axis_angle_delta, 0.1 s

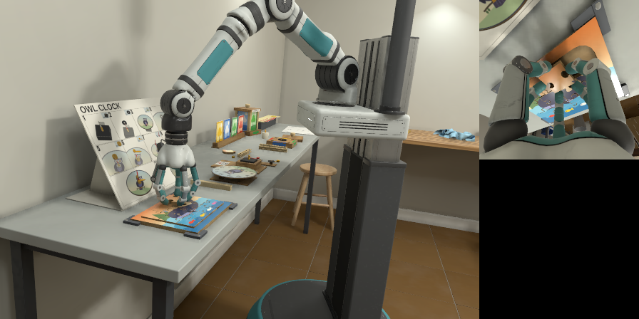R 558 331 33, 0 0 -100, -93 37 0, 49, tips 0 -34 147, 29 -9 146, 19 26 146, -19 26 147, -31 -10 146. Base. Camera 438 1345 388, -5 -97 -23, -100 3 6

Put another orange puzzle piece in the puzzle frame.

position: 0.0 0.0 -0.2; rotation: -0.13 0.11 -0.99 0.4; gripper: 3.5; thumb: 0.0 0.3 -0.2; index: -0.2 0.0 -0.1; middle: 0.0 -0.3 -0.1; ring: 0.0 -0.3 -0.1; little: 0.3 0.0 -0.1
base: 0.0 0.0 0.0
